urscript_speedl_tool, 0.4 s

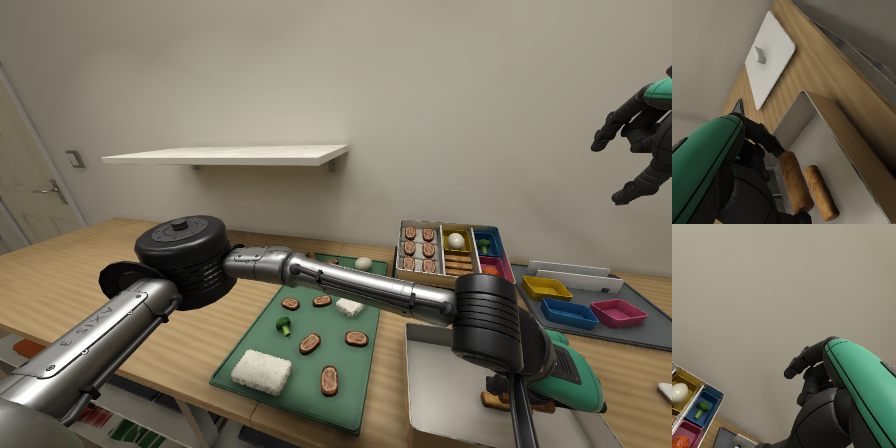R 340 65 284, 17 81 56, 24 -58 78, 48, tips 15 4 125, 15 90 125, 6 43 74, -10 40 66, -22 39 59. L 243 348 186, 11 92 39, -97 1 23, 39, tips 15 -10 124, 15 -84 125, 6 -44 71, -10 -40 63, -21 -40 57. Base. Head 17 16. Camera 428, -2 41 91, 100 4 0

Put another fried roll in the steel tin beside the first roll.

speedl(in_tool([0.000, 0.000, 0.000, 0.00, 0.00, 0.00]), a=5) # right
rq_move(127) # right
set_thumb([0.000, 0.000, 0.000]) # right
set_index([0.000, 0.000, 0.000]) # right
set_middle([0.000, 0.000, 0.000]) # right
set_ring([0.000, 0.000, 0.000]) # right
set_little([0.000, 0.000, 0.000]) # right
speedl(in_tool([0.036, 0.004, 0.087, 0.00, 0.00, 0.00]), a=5) # left
rq_move(161) # left
set_thumb([0.000, 0.000, 0.000]) # left
set_index([0.000, 0.000, 0.000]) # left
set_middle([0.000, 0.000, 0.000]) # left
set_ring([0.000, 0.000, 0.000]) # left
set_little([0.000, 0.000, 0.000]) # left
set_base([0.000, 0.000, 0.000])
set_head([0.00, 0.00])
